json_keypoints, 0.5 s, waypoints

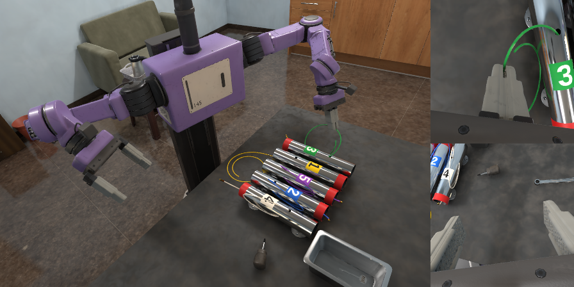R 411 -393 308, 58 40 -71, 57 -82 0, 94. L 457 294 118, 38 -7 -92, -16 -99 0, 2. Base. Camera 881 -415 737, -67 36 -65, 56 82 -13
{"right": {"points": [340.8, -441.4, 393.1, 378.1, -346.2, 308.2, 443.4, -439.6, 308.7]}, "left": {"points": [411.3, 301.7, 228.4, 455.1, 283.1, 117.7, 458.6, 304.5, 117.6]}, "base": [0.0, 0.0, 0.000]}

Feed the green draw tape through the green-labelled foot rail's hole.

{"left": {"points": [451.0, 296.1, 231.1, 472.1, 277.7, 114.0, 479.5, 296.3, 114.1]}}
